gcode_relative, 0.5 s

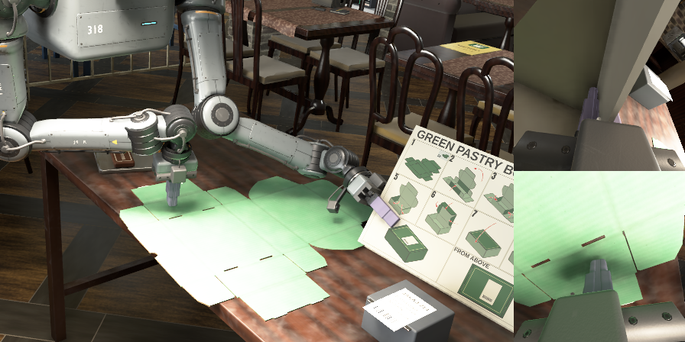R 170 79 817, -14 6 -99, -40 -92 0, 0. L 600 374 859, 94 -19 -29, -4 -88 47, 7. Base. Camera 1226 -771 1545, -62 66 -43, 70 71 9

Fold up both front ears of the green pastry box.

T1 G91 G1 X-73.8 Y21.0 Z0.8 A1.1 B2.5 C17.2 S0.0
T2 G91 G1 X0.0 Y0.0 Z0.0 A0.0 B0.0 C0.0 S0.2
